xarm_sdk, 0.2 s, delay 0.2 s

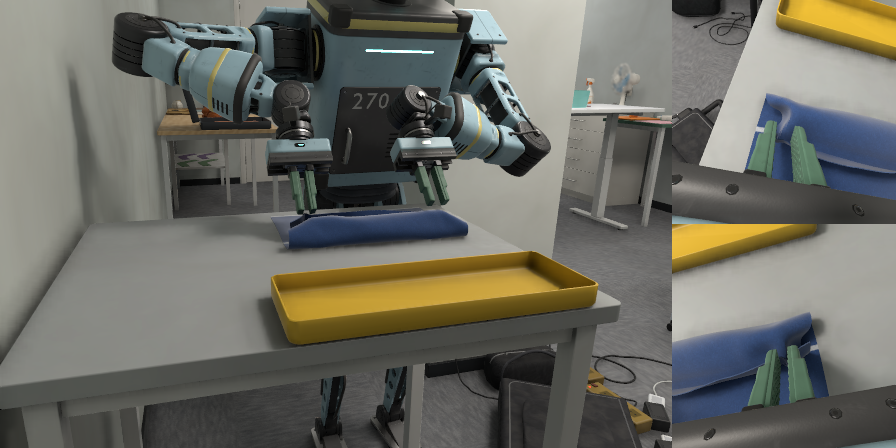R 454 -311 59, 64 -4 -77, -7 -100 0, 10. L 470 -69 60, 70 -4 -72, -5 -100 0, 18. Base. Camera 1275 -542 275, -91 31 -28, 33 95 1
right.set_servo_cartesian([453.9, -311.4, 59.0, -180.0, -40.0, -3.8])
right.set_gripper_position(79)
left.set_servo_cartesian([470.3, -68.6, 60.4, 179.7, -44.2, -2.7])
left.set_gripper_position(136)
base.move(0.0, 0.0, 0.0)

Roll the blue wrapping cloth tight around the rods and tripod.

right.set_servo_cartesian([451.8, -311.7, 59.5, -180.0, -39.2, -3.8])
right.set_gripper_position(225)
left.set_servo_cartesian([468.0, -69.3, 61.0, 179.7, -43.4, -2.7])
left.set_gripper_position(223)
base.move(-0.1, -0.2, 0.0)
